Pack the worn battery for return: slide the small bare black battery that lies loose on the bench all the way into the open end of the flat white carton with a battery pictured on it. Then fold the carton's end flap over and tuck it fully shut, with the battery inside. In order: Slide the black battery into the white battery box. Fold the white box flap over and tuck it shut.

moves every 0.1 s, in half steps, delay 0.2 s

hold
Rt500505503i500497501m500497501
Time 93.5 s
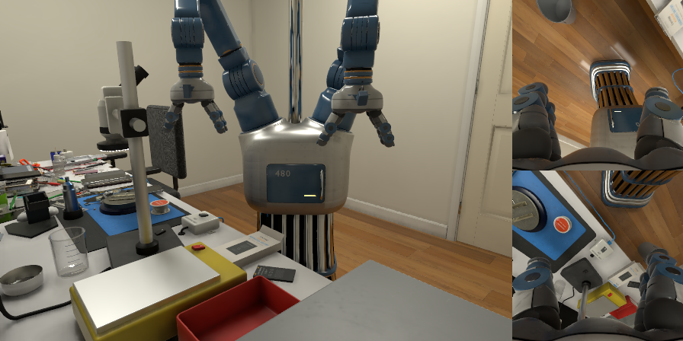C515 R460526462500600500600500490114t500428616i515570617m485570617e456424523 L555532436500600500400500510114t500572616i515429617m485429617e574426492

Rt500527508i499485506m500485506
Rt500552506i498469508m500469508
Rt500570492i497459506m500460506
Rt500559485i498467503
Rt500538484
hold
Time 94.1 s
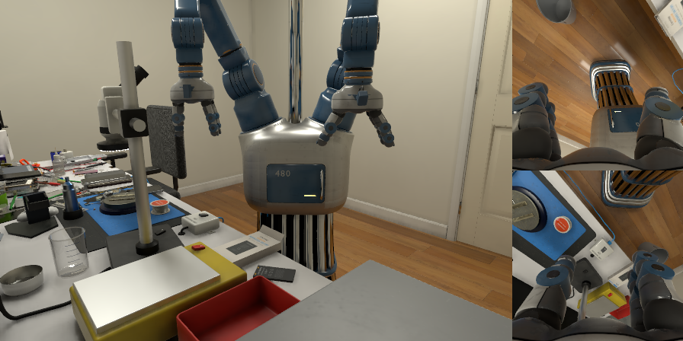C515 R460526462500600500600500490038t500481622i513542625m485542625e456424523 L555532436500600500400500510114t500572616i515429617m485429617e574426492

Ri500492499m500492499
Rt500505496 Li500501500m500501500
R507504492498506499500t500504496 L499506497498498503500t500495500i500506500m500506500
R514512480497514498500i499499500 L498514495496494511500t500488500i500512500m500512500
R521522466496522495500t500502498 L498524492496492519500t500488500i500511500m500511500
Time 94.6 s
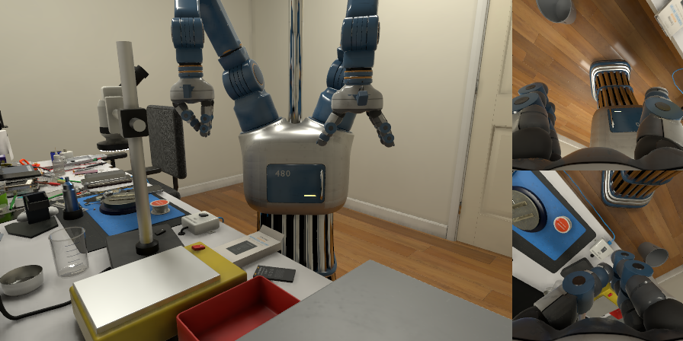C515 R460526462500600500599500490000t500508608i513525625m485526625e455424522 L555532436500600500400500510114t500572616i515430617m485430617e574427491

R529528457492530493500t500499501 L497532489493490524500t500490499i500511499m500511499
R532530451492534493500i500499500 L497536489491488527500t500490499i500511499m500511499
R533530450491534495500 L497534489491486527500t500489500i500511500m500511500
R533532450490534494500 L496534486491486527500t500488500i500512500m500512500
R534532452491534492500i500499500 L496536486491488527500t500488500i500512500m500512500
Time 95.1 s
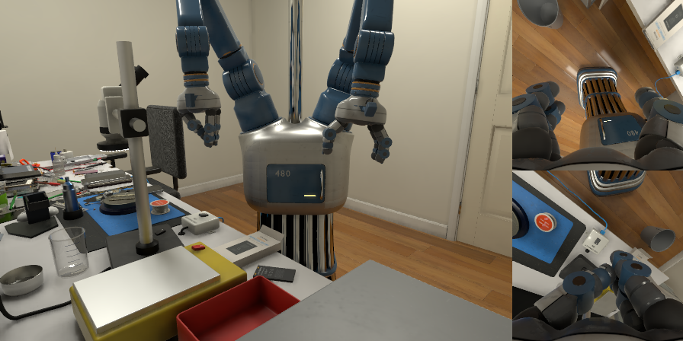C515 R467533451504600494593494465000t500509607i512525625m485524624e456429511 L554540434480598493402480501086t500556616i515447617m485447617e583430486

R534530452491534492500 L498536487491488527500t500488500i500512500m500512500
R532530451492534493500i500499500 L497536489491486527500t500488500i500512500m500512500
R533530454492534493500 L497536489491486527500t500488500i500512500m500512500
R533530454490534494500 L496536486490488529500t500488500i500512500m500512500
R533528454490534494500 L495536488490488529500t500497499i500502499m500502499
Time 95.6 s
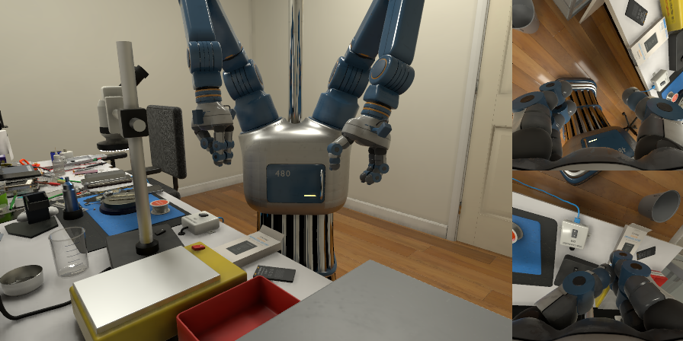C515 R476542437507599484577485437000t500509607i513525625m485524624e460434498 L553550430458589482411456491054t500539616i515463618m485463618e601441479

R533528454492534493500 L497536489491488527500t500491497i500507498m500507498
R534530452492534493500 L495536488491488527500t500495500i500505500m500505500
R536534449490534494500 L494536485490486529500t500495499i500504499m500504499
R539536446490534494500 L496536486490486529500t500491497i500508498m500508498
R541536447492534493500 L498536487490488529500t500500501i500500501m500500501
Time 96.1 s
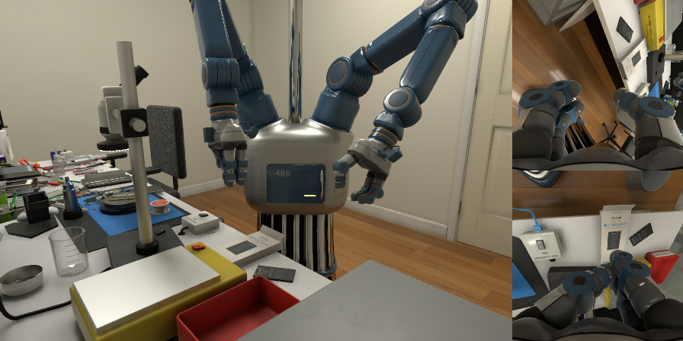C515 R486550424506596474551475418000t500509607i513525625m485524624e472440485 L551561426440574470426434486033t500528615i515472617m485472617e628468477

R540534449492534493500 L495536488490488529500t500496499i500503499m500503499
R538534448490534494500 L493536487490486529500t500503502i500499501m500499501
R539534451490534494500 L495536488491486527500
R539534451491534495500 L496536486491486527500i500499501m500499501
R535534455492534493500 L495536488491486527500
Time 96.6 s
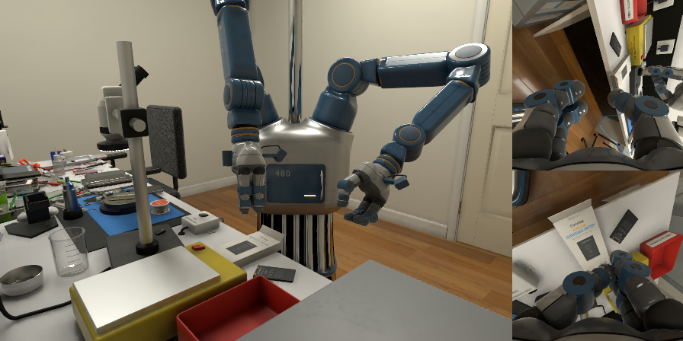C515 R497561409502594465520466408000t500509607i513525625m485524624e490450475 L550571423428553456448416484027t500525615i515475616m485475616e644505486

R529534461492532493500 L495536488490486526500
R518542469493526496500 L495536488490486526500
R509552475495516497500 L494536490491488527500
R501552482497508498500 L496532491492490526500
R494542490498504499500 L496528491494490519500
